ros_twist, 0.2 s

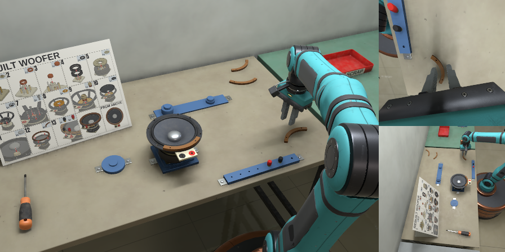R 414 -119 76, 0 1 -100, 92 38 0, 24. Camera -450 467 901, 72 -21 -66, -25 -97 3

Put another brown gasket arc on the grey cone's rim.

twist: {linear: {x: 0.022, y: -0.082, z: -0.115}, angular: {x: 0.03, y: 0.00, z: 0.04}}
gripper: {position: 0.024}
